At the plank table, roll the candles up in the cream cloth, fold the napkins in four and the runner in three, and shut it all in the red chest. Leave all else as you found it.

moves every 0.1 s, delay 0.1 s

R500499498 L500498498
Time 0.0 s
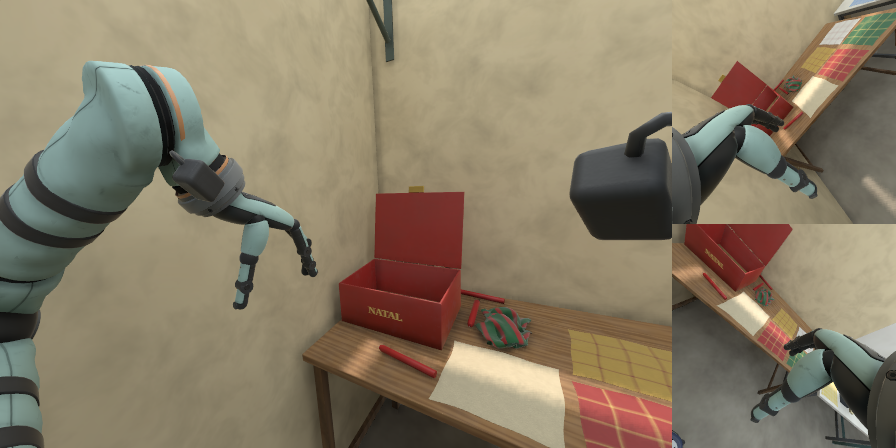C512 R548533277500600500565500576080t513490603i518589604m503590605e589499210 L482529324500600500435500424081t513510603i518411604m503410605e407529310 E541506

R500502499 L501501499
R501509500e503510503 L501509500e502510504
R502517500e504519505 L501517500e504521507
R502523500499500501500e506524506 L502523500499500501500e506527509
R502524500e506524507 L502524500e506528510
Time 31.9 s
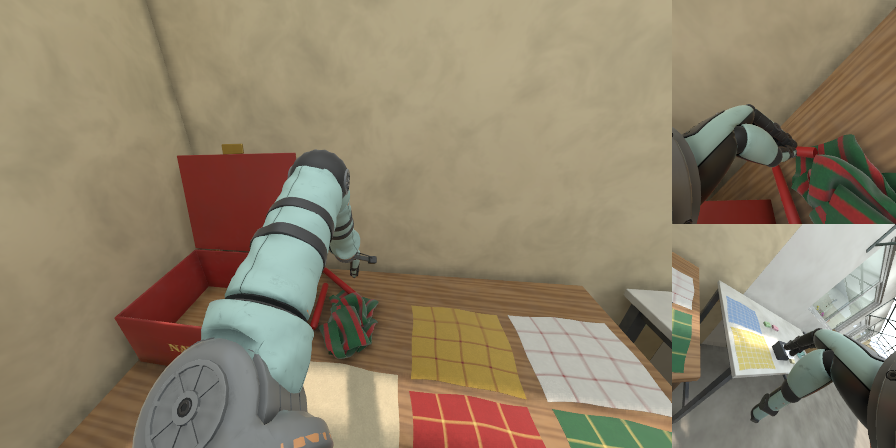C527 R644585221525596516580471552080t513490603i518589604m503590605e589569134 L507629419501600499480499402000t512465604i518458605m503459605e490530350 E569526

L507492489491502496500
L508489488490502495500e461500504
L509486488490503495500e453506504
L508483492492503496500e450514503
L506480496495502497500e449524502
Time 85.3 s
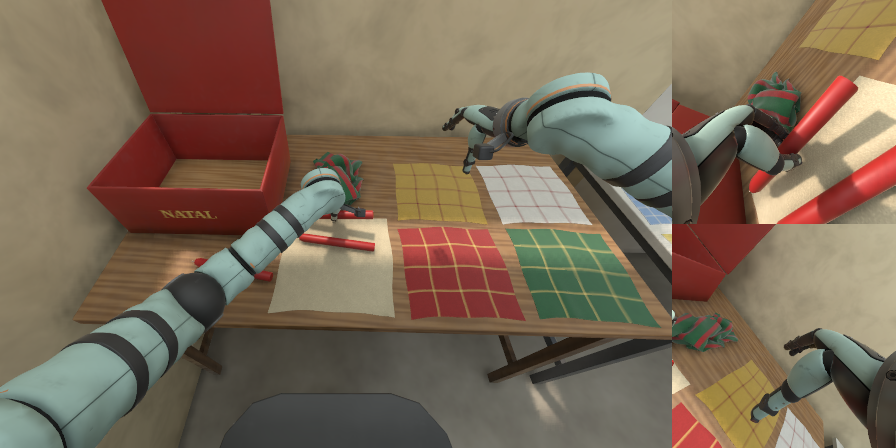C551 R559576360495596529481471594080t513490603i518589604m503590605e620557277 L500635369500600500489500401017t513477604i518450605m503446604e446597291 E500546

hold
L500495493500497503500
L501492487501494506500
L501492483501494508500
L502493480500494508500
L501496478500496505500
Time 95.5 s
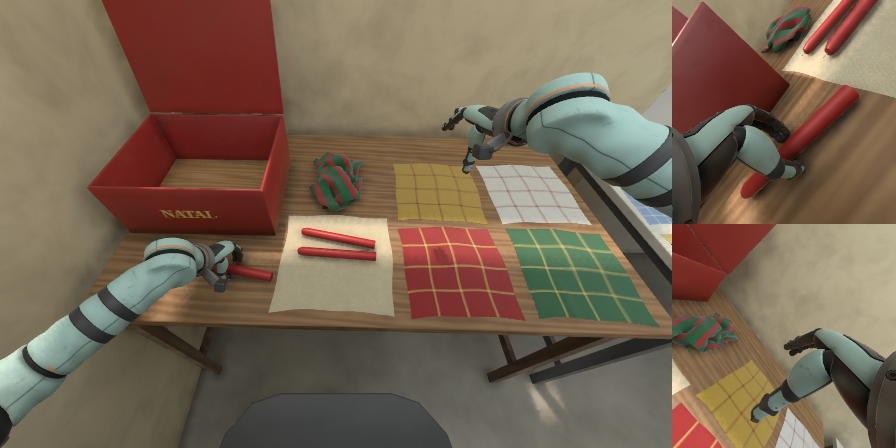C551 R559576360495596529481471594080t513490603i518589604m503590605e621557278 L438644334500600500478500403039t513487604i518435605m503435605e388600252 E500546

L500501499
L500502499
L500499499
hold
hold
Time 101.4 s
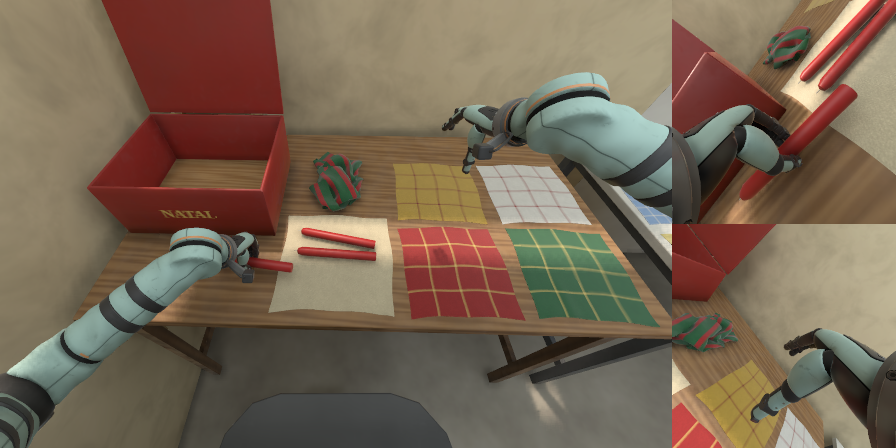C551 R559576360495596529481471594080t513490603i518589604m503590605e620557278 L455636334500600500483500401016t512478605i517450605m503449605e399606261 E500546

L531497500500498500500
L531499501500498500500
L531499500500498500500
L531499500500498500500
L531500500500498500500
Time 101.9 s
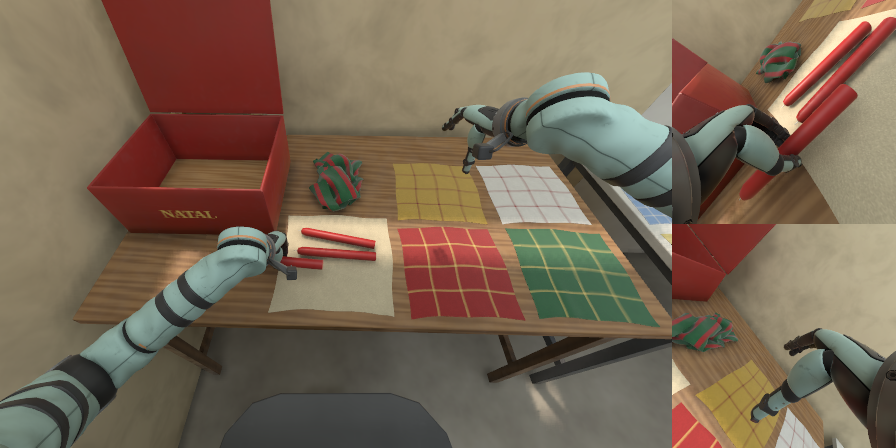C551 R559576360495596529481471594080t513490603i518589604m503590605e620557278 L472636334500600500488500401016t512478605i517450605m503449605e414611267 E500546

L531500500501498500500
L531500500501498500500
L530500500500498499500e526501510
L530500500500498499500e525499510
L530503501e525499509
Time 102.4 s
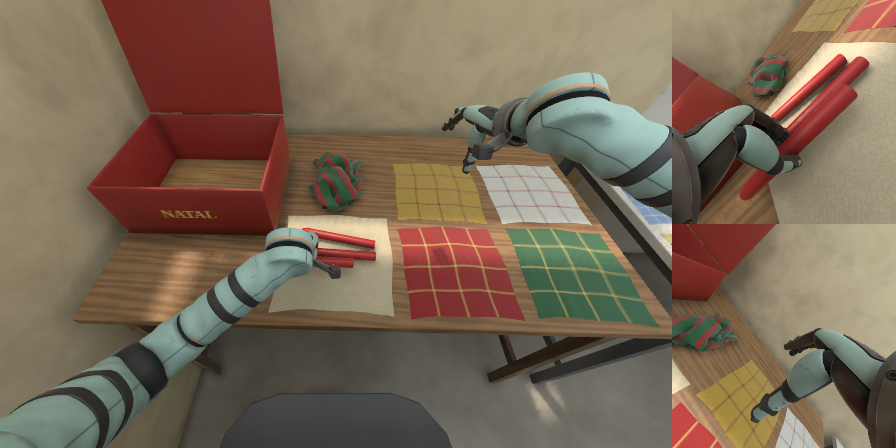C551 R559576360495596529481471594080t513490603i518589604m503590605e620557278 L490637335500600500492500400016t512478605i517450605m503449605e429613272 E500546

L528507501500499500500e519495511
L519509500e508492513
L509508499e502494509
L502505499
hold
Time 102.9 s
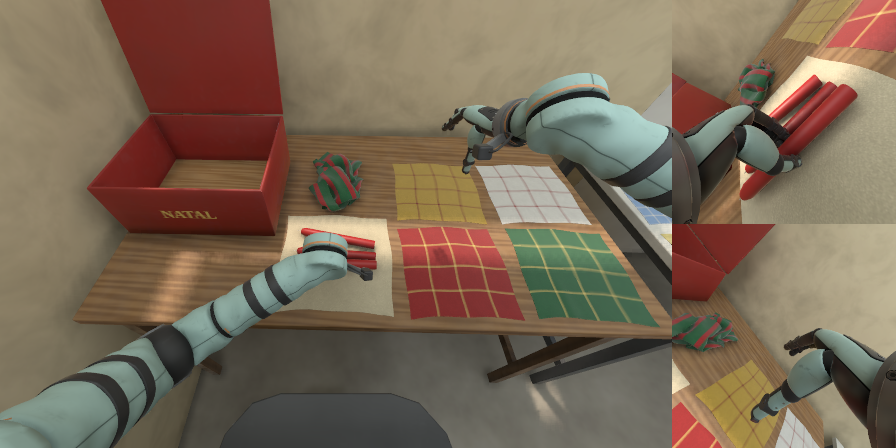C551 R559576360495596529481471594080t513490603i518589604m503590605e620557278 L501642336500600500494500400016t512478605i517450605m503449605e435611276 E500546

hold
hold
Lt500486496m501506497
L500499499
L499500499
L499501500
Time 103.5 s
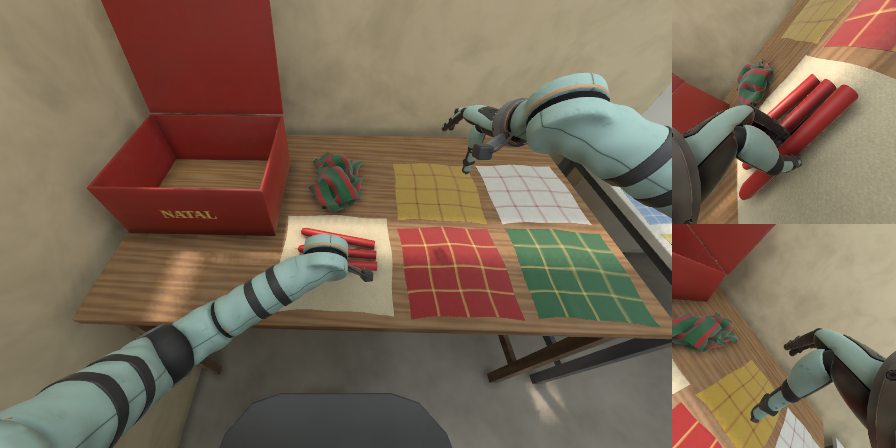C551 R559576360495596529481471594080t513490603i518589604m503590605e620557278 L501642336500600500493500400016t512479605i517450605m504450605e435611276 E500546

L499501500
L499501499
L499501499
hold
hold
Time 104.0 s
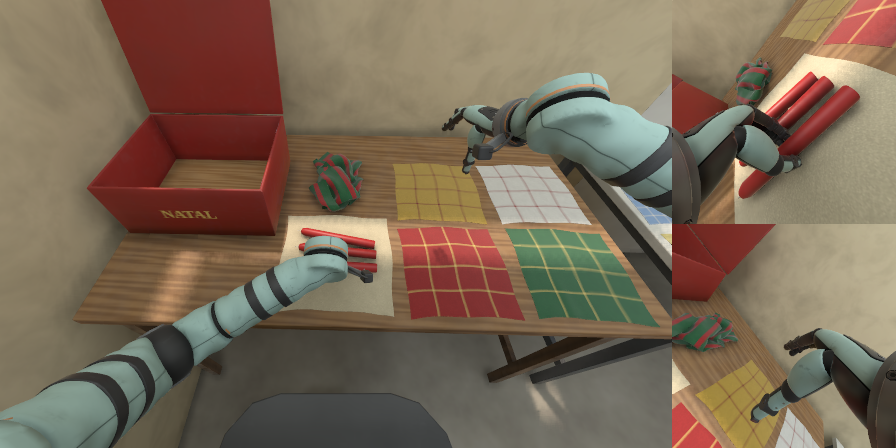C551 R559576360495596529481471594080t513490603i518589604m503590605e620557278 L501644336500600500493500400016t511479605i517450605m504450605e434611276 E500546

hold
Lt502486497
hold
L498498499
hold
hold
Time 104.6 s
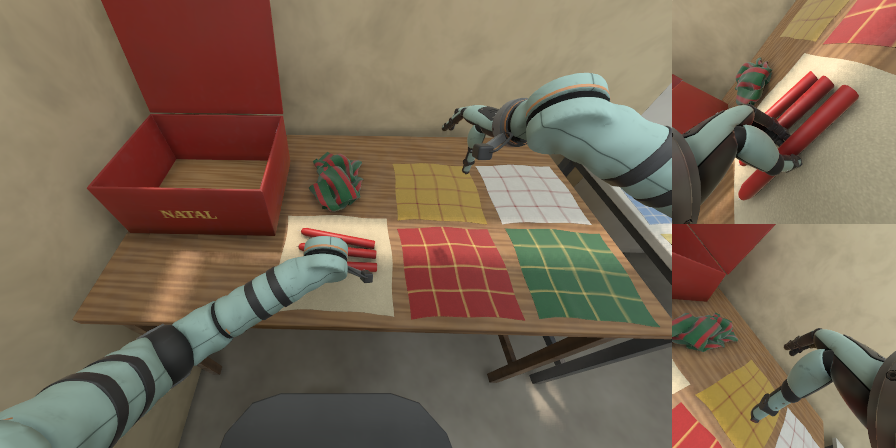C551 R559576360495596529481471594080t513490603i518589604m503590605e620557278 L501644336500600500493500400016t512478605i517450605m504450605e434611276 E500546

hold
Lt500493499i500504499m500503499
Lt500499500i500501500m500501500
Lt500501500i500499500m500499500
Lt500501500i500498500m500498500
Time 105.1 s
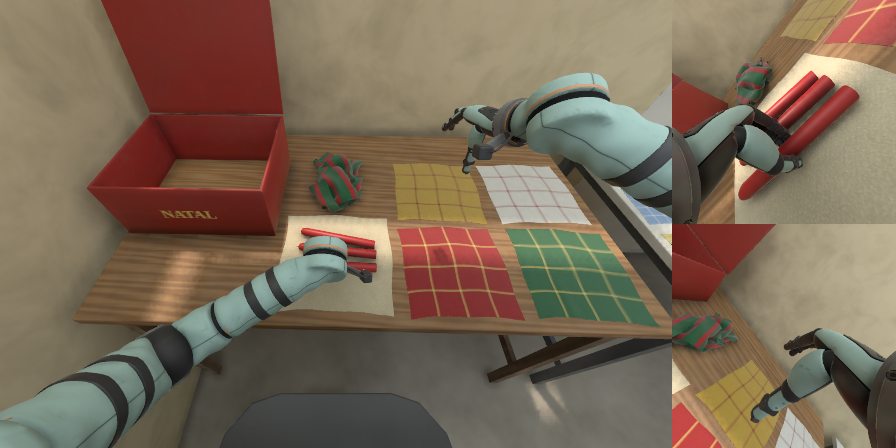C551 R559576360495596529481471594080t513490603i518589604m503590605e620557278 L501644336500600500493500400019t512480605i517449605m504449605e434611276 E500546

Lt500502500i500497500m500497500
Lt500502500i500497500m500497500
Lt500503499i500494500m500493500
Lt501501499m500492500
Lt501498500m500495500
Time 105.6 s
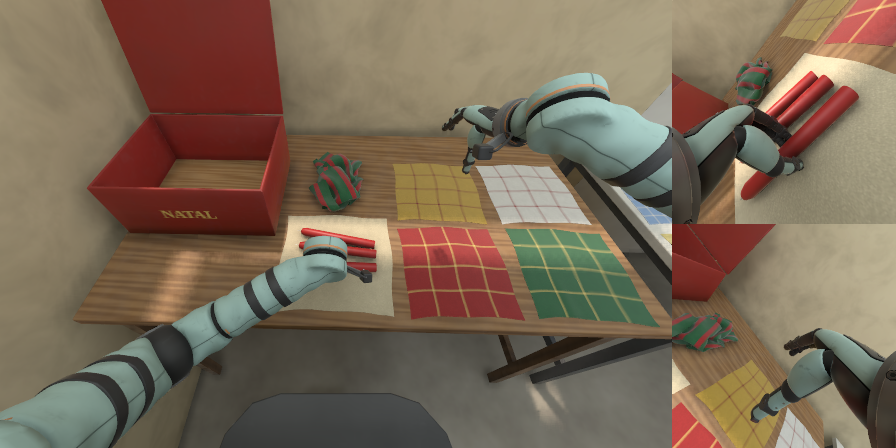C551 R559576360495596529481471594080t513490603i518589604m503590605e620557278 L501644336500600500493500400028t512483605i518443605m504442605e434611276 E500546

hold
Lt500498500
Lm499501500
hold
hold
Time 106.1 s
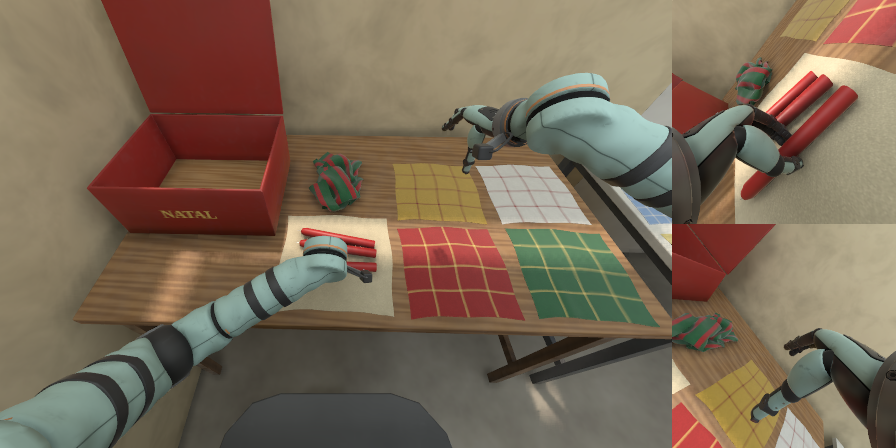C551 R559576360495596529481471594080t513490603i518589604m503590605e620557278 L501644336500600500493500400027t513481605i518442605m503441605e434611276 E500546

hold
L499494499
L499489500
L500486502
L500485504
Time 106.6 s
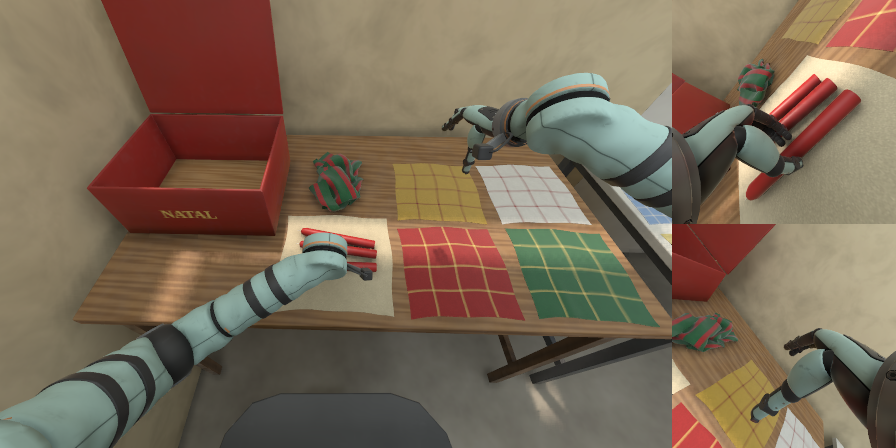C551 R559576360495596529481471594080t513490603i518589604m503590605e620557278 L501640336500600500493500400027t513481604i518442605m503441605e435611277 E500546

L500486508500499500500
L499488512
L499490513501499500500e501491512
L500492513e498488515
L499494511e499490512
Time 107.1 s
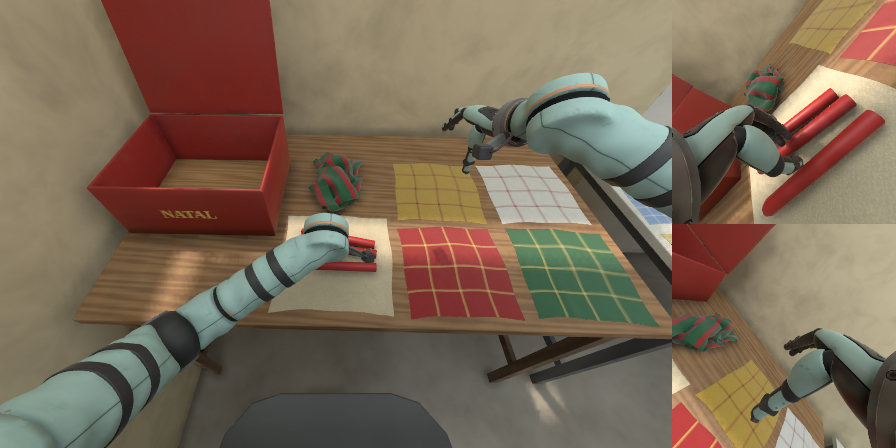C551 R559576360495596529481471594080t513490603i518589604m503590605e620557278 L501635343500600500495500400027t513481604i518442605m503441605e436606282 E500546

L499495507e500494507
L499497503
hold
L499498499
hold
Li500499500
Lt500505501i500491500m500496500
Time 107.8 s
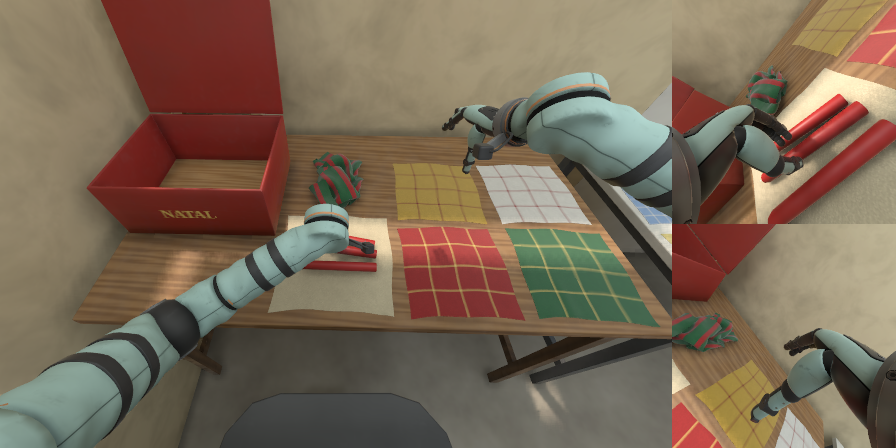C551 R559576360495596529481471594080t513490603i518589604m503590605e620557278 L501634345500600500495500400027t513481604i518442605m503441605e436605284 E500546

Lt500522500i500475498m500484500
Lt499538494i500459490m500468496
Lt499541488i500461487m500456488
Lt500530486m501466488
Lt500517488i500485491
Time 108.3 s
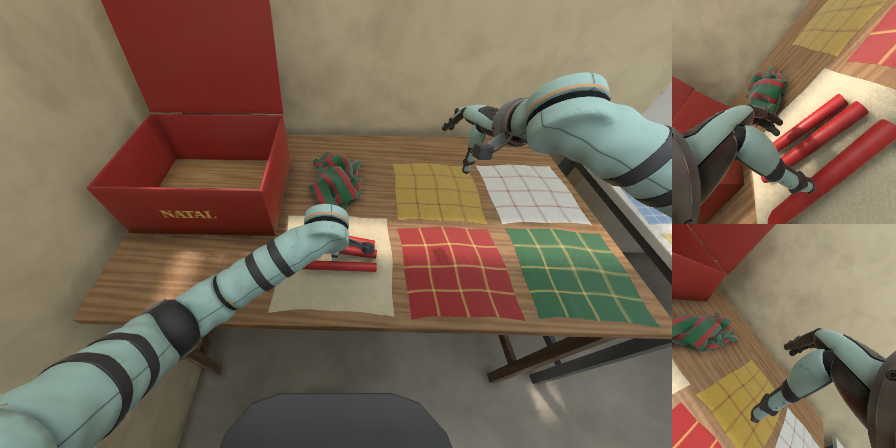C551 R559576360495596529481471594080t513490603i518589604m503590605e620557278 L501634345500600500495500400081t512519599i518400596m503405600e436605284 E500546

Lt501507493i500493495m500490493
Lt501504496m500495496
L499499499
L499501500
L498503500500499500500
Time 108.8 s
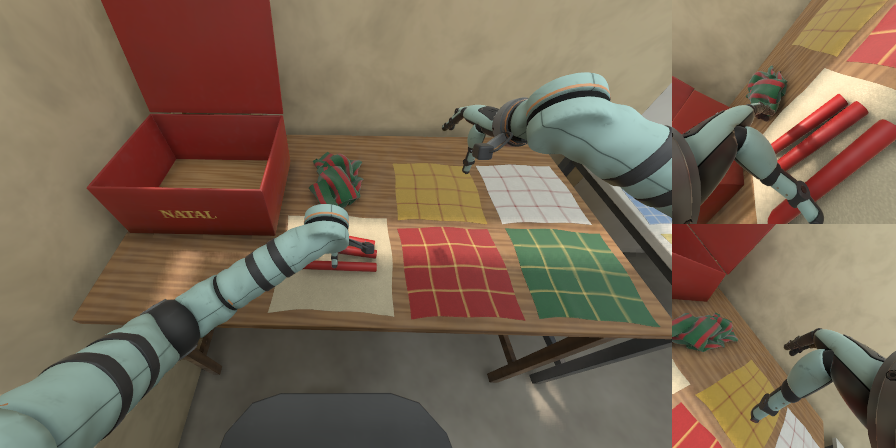C551 R559576360495596529481471594080t513490603i518589604m503590605e620557278 L501634345500600500495500400081t513531589i518390590m503390591e436605284 E500546

L498504500
L499504500
L499504500
L498504499500499499500
L498504499
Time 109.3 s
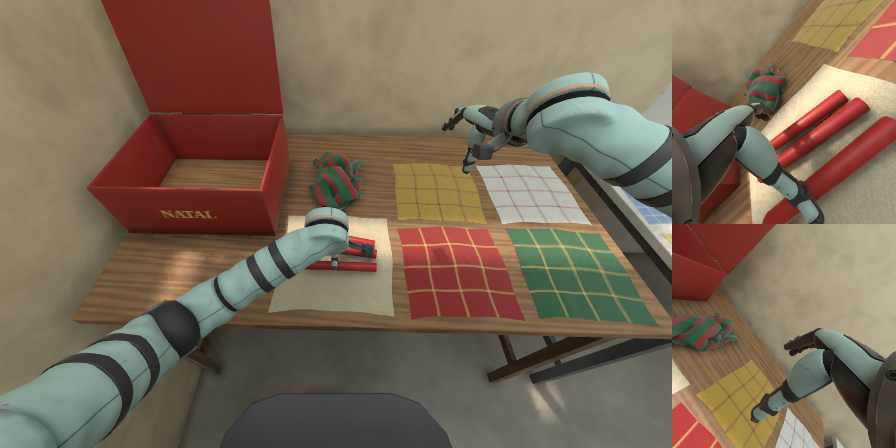C551 R559576360495596529481471594080t513490603i518589604m503590605e620557278 L501637346500600500496500400081t513531589i518390590m503390591e436605283 E500546

L498504500
L499504500
L499503500
L499503499
L499504499
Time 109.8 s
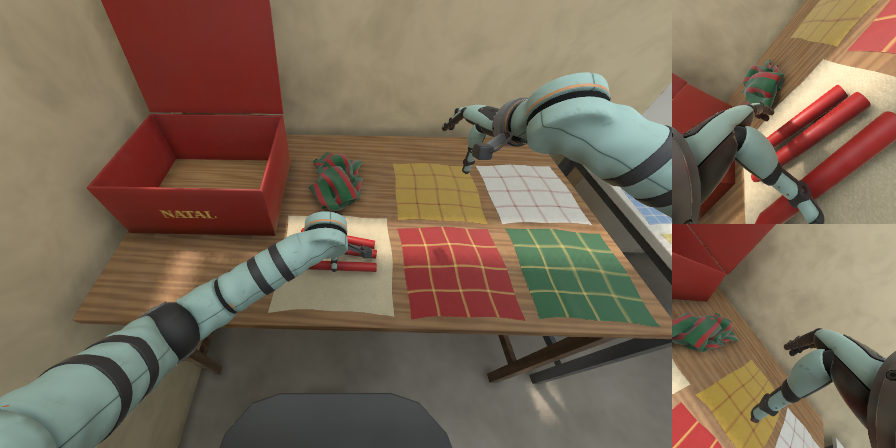C551 R559576360495596529481471594080t513490603i518589604m503590605e620557278 L500640346500600500497500400081t513531589i518390590m503390591e436606283 E500546

L499504499
L499504499
L499504499
L499503499
L499502499
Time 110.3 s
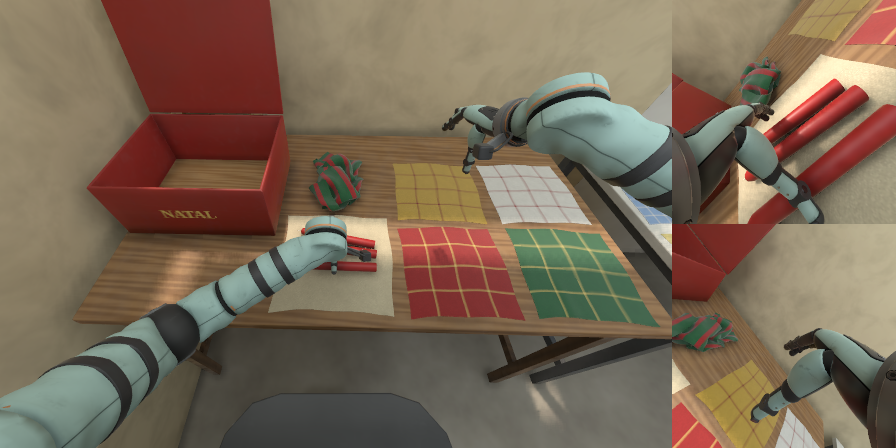C551 R559576360495596529481471594080t513490603i518589604m503590605e620557278 L500643346500600500497500400081t513531589i518390590m503390591e436606282 E500546

hold
hold
hold
Lt500496504i500506504m500505504
Lt500490508i500511509m500510509
Lt500489509i500512509m500511509
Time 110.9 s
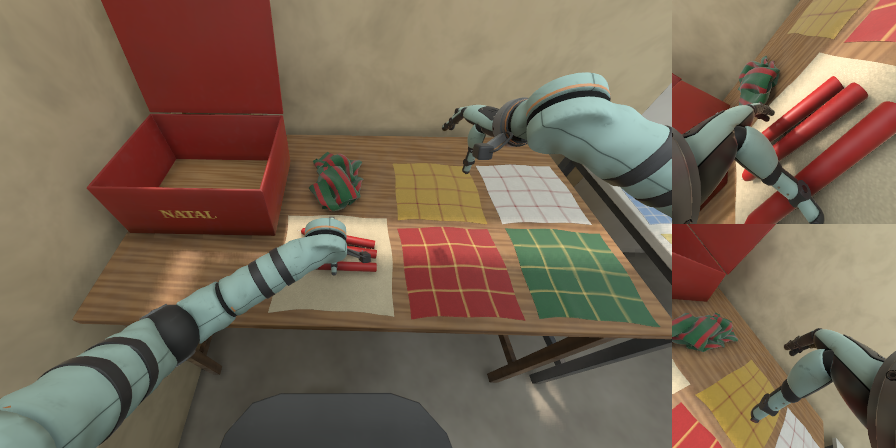C551 R559576360495596529481471594080t513490603i518589604m503590605e620557278 L500644346500600500497500400081t513528592i518394593m503394594e436606282 E500546

Lt500491506i500512508m500512508
Lt500496503i500513507m500513507
Lt500507495i500512506m500504502
Lt500509492i500511504m500497498
Lt500507495i500501500m500498499
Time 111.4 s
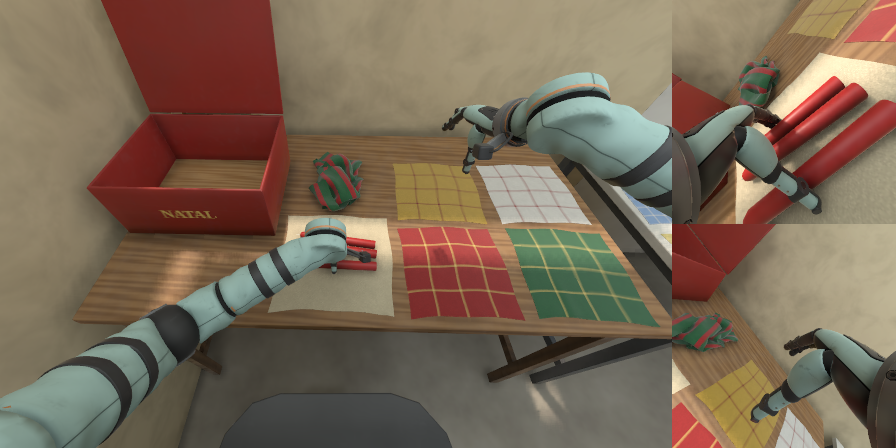C551 R559576360495596529481471594080t513490603i518589604m503590605e620557278 L500644346500600500497500400081t513526594i518412604m503405602e436606282 E500546

L499498499t500496502m500503501
Li500497499
Lm500504502
Lt499500500i500497500m500500501
Lt499496503i500503502m500504502
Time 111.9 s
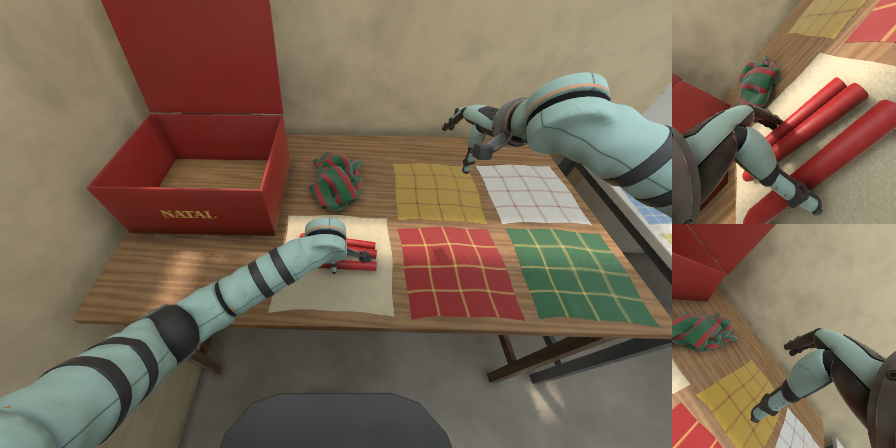C551 R559576360495596529481471594080t513490603i518589604m503590605e620557278 L500644346500600500497500400081t513522596i518410603m503408604e436606282 E500546

Lt500490506i500509502m500510502
Lt500489507i500505502
Lt500490505i500503501m500504501
Lt500500499i500501500
Lt500495501i500505501m500501500
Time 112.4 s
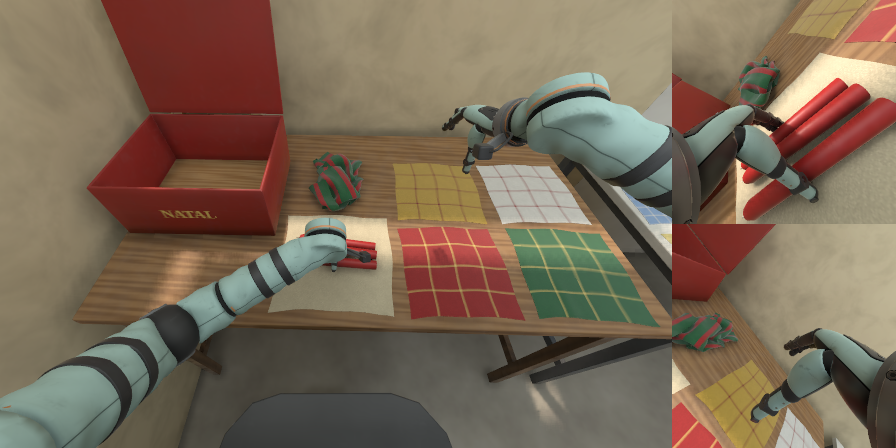C551 R559576360495596529481471594080t513490603i518589604m503590605e620557278 L500644346500600500497500400081t512512602i518416606m504416606e436606282 E500546

Lt500494502i500506501m500503500
Lt500492503i500505500m500504500
Li500505500m500503500
Lm500502500
Lt500497501i500502500m500502500
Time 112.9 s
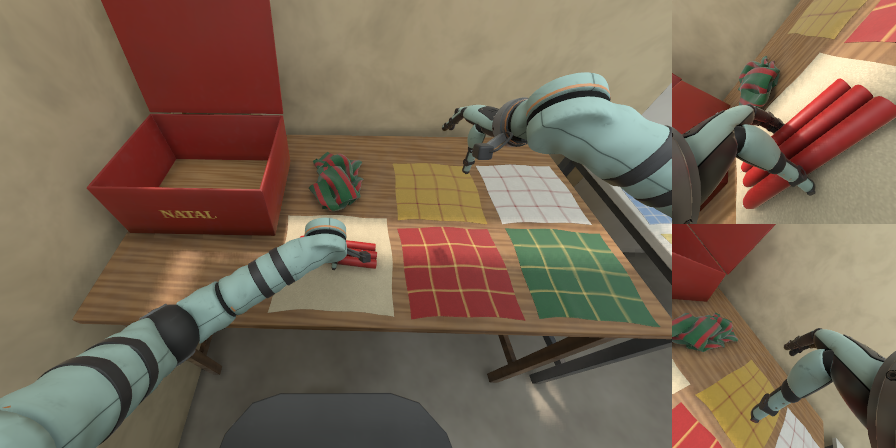C551 R559576360495596529481471594080t513490603i518589604m503590605e620557278 L500644346500600500497500400073t512507604i518423606m504420606e436606282 E500546

Lt500497501i500503500m500503500
Lt500497501
Lt500497501m500502500
Lt501496501m500502500
Lt501494500i500494499m500497499
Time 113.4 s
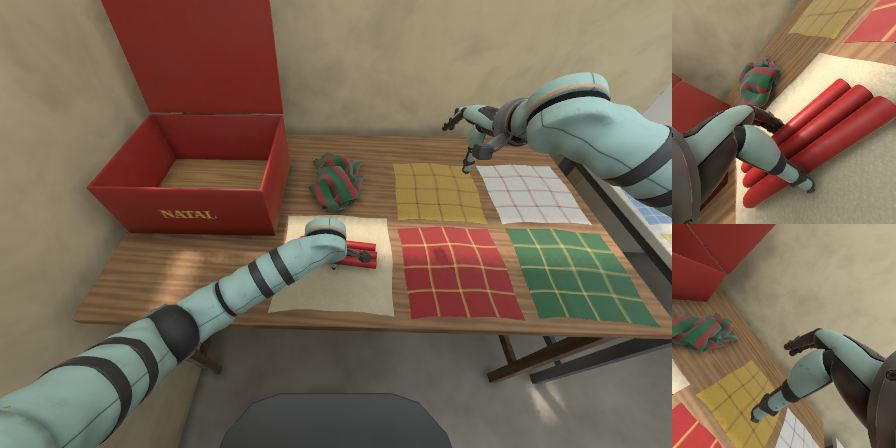C551 R559576360495596529481471594080t513490603i518589604m503590605e620557278 L500644346500600500497500400070t512505605i518424606m504422606e436606282 E500546

L500498499i500493499m500496499
Lt500497499i500493499m500496500
L499497499t500500498i500498500m500498500
Lt500502498i500501500
Lt500502500m500501500
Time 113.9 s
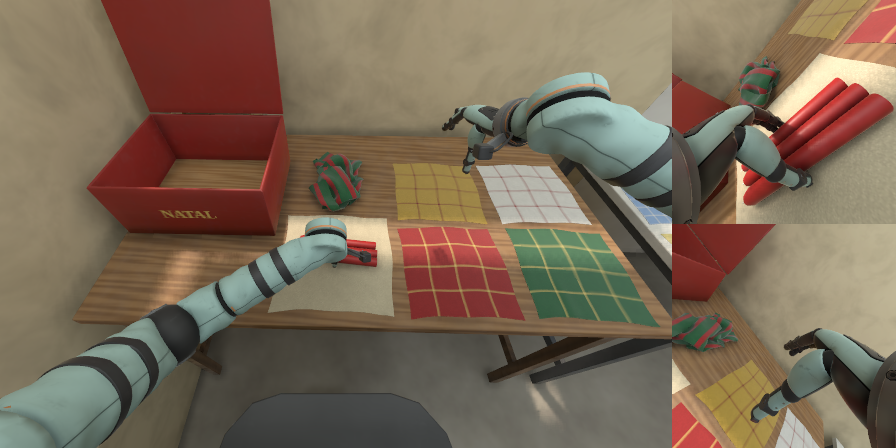C551 R559576360495596529481471594080t513490603i518589604m503590605e620557278 L500643346500600500497500400072t513501604i518417605m504417605e436606282 E500546

Lt500500501
L499498499
Lt500499500m500501500
hold
Lt500501500
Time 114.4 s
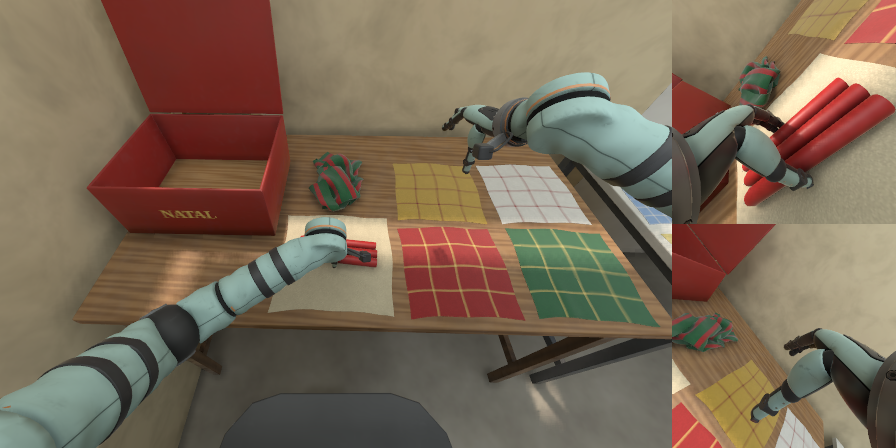C551 R559576360495596529481471594080t513490603i518589604m503590605e620557278 L500643346500600500497500400071t513502604i518418605m504418605e436606282 E500546

hold
L499498499m500501500
hold
hold
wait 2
L499498499500499500500t500495500i500505500m500505500
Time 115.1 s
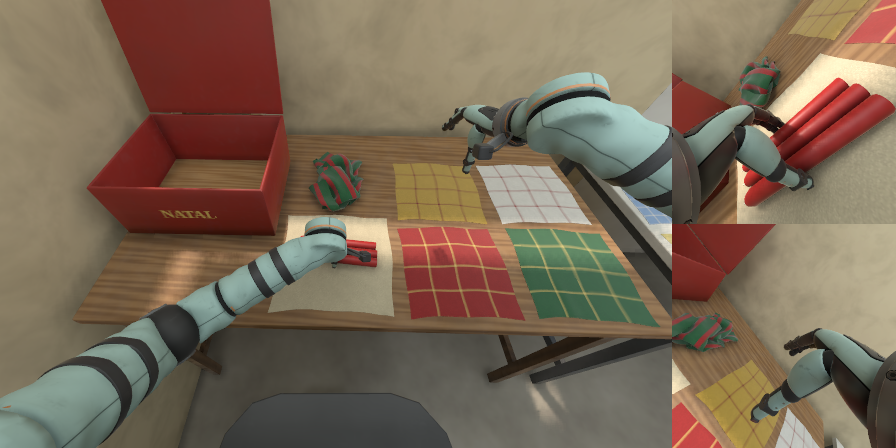C551 R559576360495596529481471594080t513490603i518589604m503590605e620557278 L500643346500600500497500400072t513503604i518418605m504418605e436606282 E500546

Lt500495501i500503501m500502501
L500498499500498500500t500495501i500503501m500501500
Lt500494501i500503501m500502500
L499498499500499500500i500504500
L499498499500499500500t500495500m500503500
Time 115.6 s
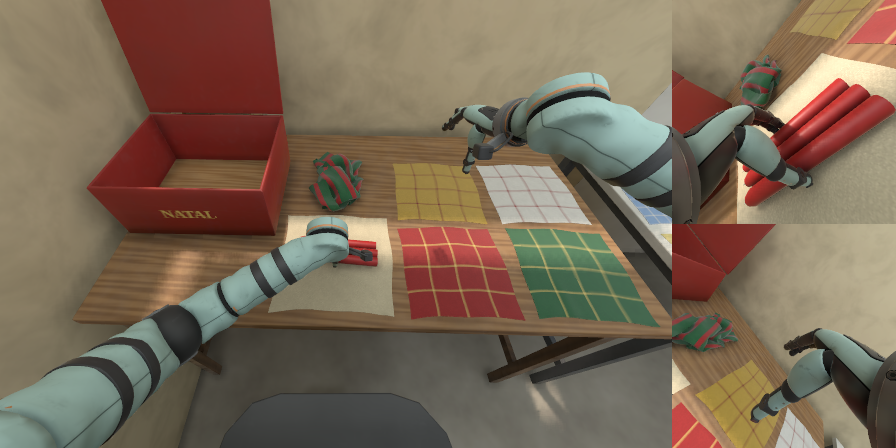C551 R559576360495596529481471594080t513490603i518589604m503590605e620557278 L500643346500600500499500400068t513501605i518420606m504419605e437606282 E500546

L499499499500498500500i500503500
hold
L499498499500498500500
hold
L499498499500499500500t501495501
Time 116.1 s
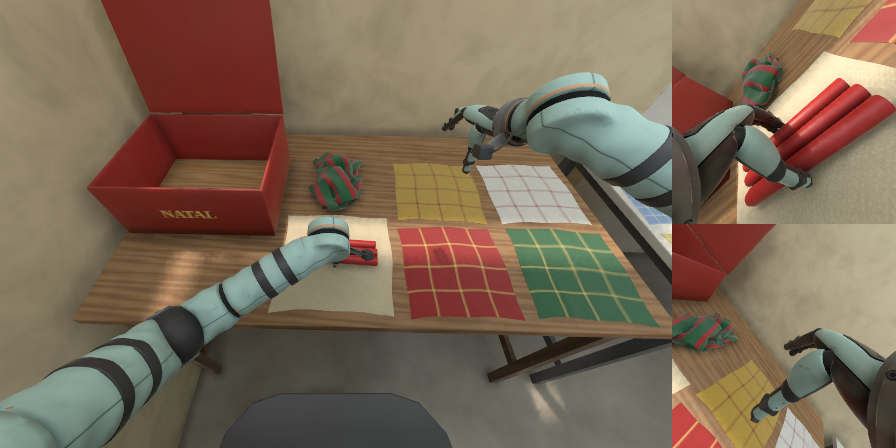C551 R559576360495596529481471594080t513490603i518589604m503590605e620557278 L500643346500600499502499400068t513501604i518421605m504419605e438607282 E500546

hold
hold
hold
hold
hold
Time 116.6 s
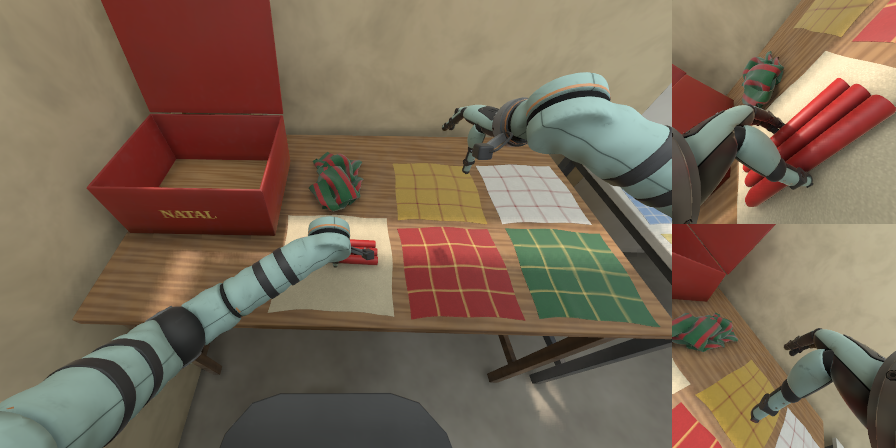C551 R559576360495596529481471594080t513490603i518589604m503590605e620557278 L500643346500600499503499400068t513501605i518421605m504419605e438607282 E500546

hold
Lt500496500i500501500m500502500
Lt500500501i500497500m500499500
Lt500505500i500494500m500495500
Lt500506500i500493500m500494500
Lt500508498m500492500
Li500496499m500495500
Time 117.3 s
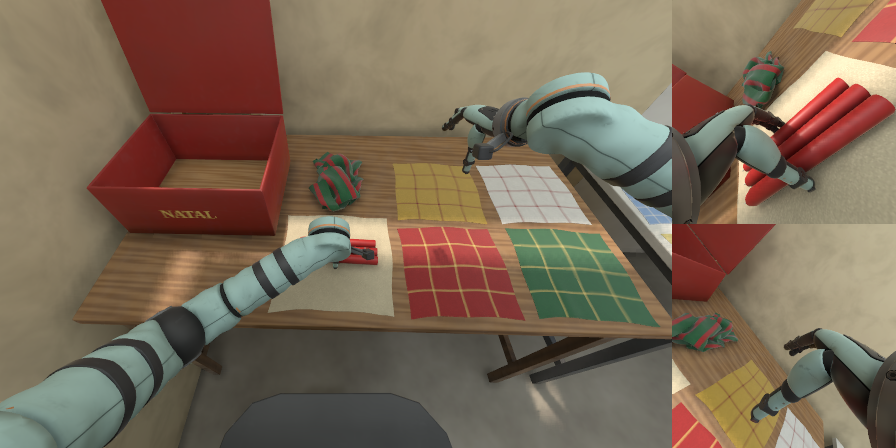C551 R559576360495596529481471594080t513490603i518589604m503590605e620557278 L500643346500600499503499400081t513507604i518413605m504413605e438607282 E500546

hold
hold
hold
R490514502497501499500 L499490500
R481530504495501499500 L498482501
R479535505494501499500 L498481501e499495506
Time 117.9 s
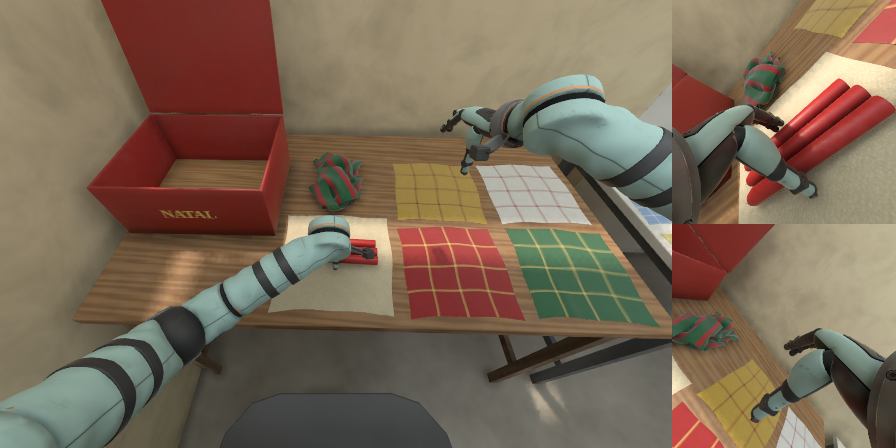C551 R556581361495597526482474595080t513490603i518589604m503590605e617561281 L500640346500600500503500400081t513511603i518411604m503411605e438606283 E500546

R480533505494501499500 L498482500e496492509
R487519502 L499488499e497493507
R495504499 L499495499
hold
hold
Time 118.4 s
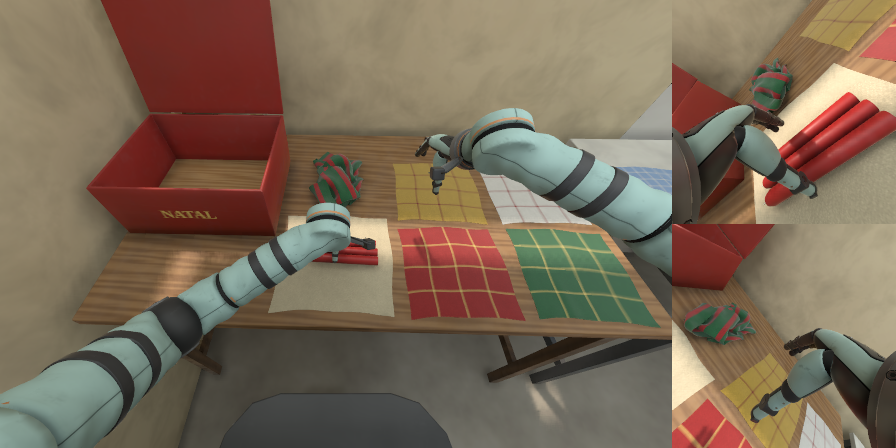C551 R550593362497598519483480596080t513490603i518589604m503590605e612566284 L500635346500600500503500400081t513511603i518411604m503411605e437604285 E500546

hold
hold
hold
R498498500 L499498499
hold
